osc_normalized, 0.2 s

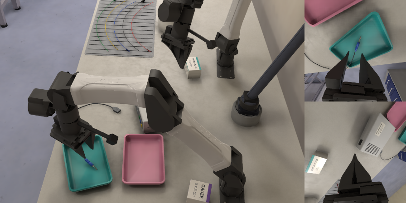R 236 -80 988, 17 29 -94, 48 81 33, 0. L 490 274 917, 2 -13 -99, 43 90 -10, 34. Camera 247 900 1754, 7 -72 -70, -99 -12 3

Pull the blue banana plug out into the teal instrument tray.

[0.000, 0.000, 0.000, 0.000, 0.000, 0.000, 1.00, -0.133, 0.006, 0.262, -0.004, -0.073, 0.000, -0.41]
